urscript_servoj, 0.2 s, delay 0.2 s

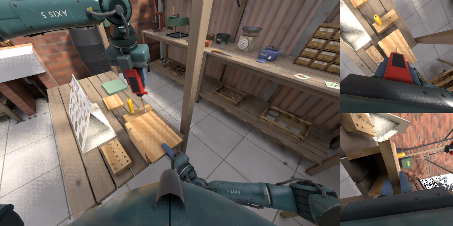R joints 29 33 -89 102 -79 -43 26, 404 24 129, 78 63 0, 0 0 100, 18. L joints 116 31 -101 92 -75 87 -127, 500 117 411, 17 -2 -99, -12 -99 0, 42. Torso joints 481. Base. Head 0 44. Camera 112 0 633, 72 0 -70, 0 -100 0
servoj([0.4998, 0.5749, -1.5597, 1.7832, -1.3834, -0.7514, 0.4607]) # right
rq_move(214) # right
servoj([2.0312, 0.5382, -1.7550, 1.6141, -1.3131, 1.5138, -2.2161]) # left
rq_move(158) # left
set_torso([0.481])
set_base([0.000, 0.000, 0.0000])
set_head([0.0003, 0.7684])

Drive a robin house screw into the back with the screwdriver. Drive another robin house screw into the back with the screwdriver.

servoj([0.5002, 0.5767, -1.5585, 1.7883, -1.3693, -0.7480, 0.4480]) # right
rq_move(255) # right
servoj([1.9379, 0.2530, -1.7511, 1.2659, -1.2585, 1.5514, -2.2093]) # left
rq_move(181) # left
set_base([0.000, 0.000, 0.0001])
